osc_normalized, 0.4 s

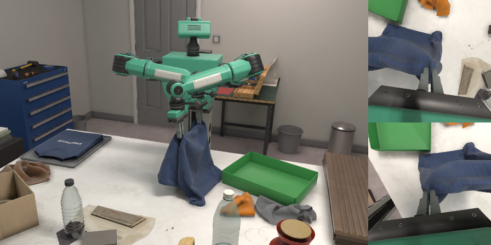R 449 136 1098, 2 11 -99, 98 -22 -1, 4. L 653 93 1101, 2 11 -99, 98 -21 0, 6. Base. Camera 2008 464 1687, -91 -24 -35, -26 97 2

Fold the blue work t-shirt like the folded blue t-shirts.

[-0.060, -0.254, -0.241, -0.017, 0.004, 0.002, 0.98, -0.053, -0.257, -0.248, -0.010, -0.005, 0.001, 0.86, 0.000, 0.000, 0.000]
